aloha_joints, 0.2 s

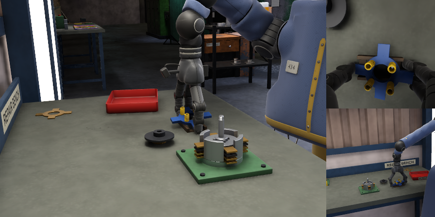R joints 132 17 -118 119 -59 29 -66, 615 15 21, 0 -1 -100, -25 -97 1, 99, tips 0 -65 177, 15 56 178, -15 57 177. Torso joints 466. Base. Camera 1172 902 347, -45 -85 -27, -88 48 -4
[2.311, 0.295, -2.061, 2.069, -1.030, 0.498, -1.154, 0.65, 0.000, -0.065, 0.177, 0.015, 0.056, 0.178, -0.015, 0.057, 0.177, 0.466, 0.000, 0.000, 0.000]

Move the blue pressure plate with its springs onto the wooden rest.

[2.309, 0.301, -2.061, 2.072, -1.025, 0.493, -1.153, 0.68, 0.000, -0.067, 0.177, 0.015, 0.059, 0.178, -0.015, 0.060, 0.177, 0.466, 0.000, 0.000, 0.000]
